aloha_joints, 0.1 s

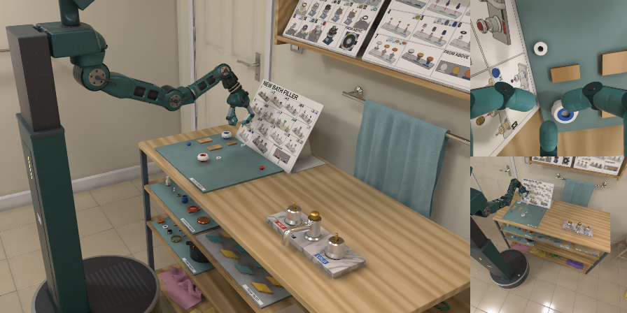R joints -3 59 54 -27 -83 -139, 697 -14 102, 0 0 -100, -75 66 0, 29, tips 0 -23 137, 20 11 137, -20 11 137. Torso joints 558. Base. Camera -426 -1713 899, 50 76 -42, 84 -54 1
[-0.057, 1.024, 0.939, -0.468, -1.440, -2.432, 0.20, 0.000, -0.023, 0.137, 0.020, 0.011, 0.137, -0.020, 0.011, 0.137, 0.558, 0.000, 0.000, 0.000]

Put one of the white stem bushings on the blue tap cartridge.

[-0.005, 1.053, 0.824, -0.511, -1.399, -2.325, 0.20, 0.000, -0.023, 0.137, 0.020, 0.011, 0.137, -0.020, 0.011, 0.137, 0.558, 0.000, 0.000, 0.000]
